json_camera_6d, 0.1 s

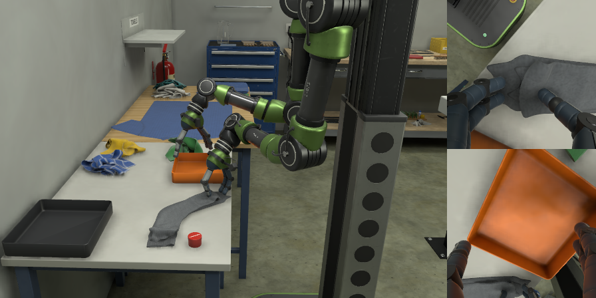R -117 2 1569, 0 93 37, 80 -22 56, 126, tips 0 -75 145, 12 74 147, -12 74 146. L -26 145 1427, -8 94 32, -80 13 -59, 41, tips 0 30 146, 12 -29 147, -12 -29 147. Base. Camera 686, 1 -93 -37
{"right": {"position": [-0.117, 0.002, 1.569], "rotation": [-0.598, -0.299, 0.744, 0.802, -0.217, 0.557], "gripper": 0.126, "thumb": [0.000, -0.075, 0.145], "index": [0.012, 0.074, 0.147], "middle": [-0.012, 0.074, 0.146]}, "left": {"position": [-0.026, 0.145, 1.427], "rotation": [0.600, 0.300, -0.741, -0.796, 0.131, -0.591], "gripper": 0.041, "thumb": [0.000, 0.030, 0.146], "index": [0.012, -0.029, 0.147], "middle": [-0.012, -0.029, 0.147]}, "base": [0.000, 0.000, 0.000]}

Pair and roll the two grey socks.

{"right": {"position": [-0.117, 0.002, 1.569], "rotation": [-0.598, -0.299, 0.744, 0.802, -0.217, 0.557], "gripper": 0.126, "thumb": [0.000, -0.075, 0.145], "index": [0.012, 0.074, 0.147], "middle": [-0.012, 0.074, 0.146]}, "left": {"position": [-0.026, 0.146, 1.426], "rotation": [0.596, 0.305, -0.743, -0.798, 0.117, -0.591], "gripper": 0.041, "thumb": [0.000, 0.030, 0.146], "index": [0.012, -0.029, 0.147], "middle": [-0.012, -0.029, 0.147]}, "base": [0.000, 0.000, 0.000]}
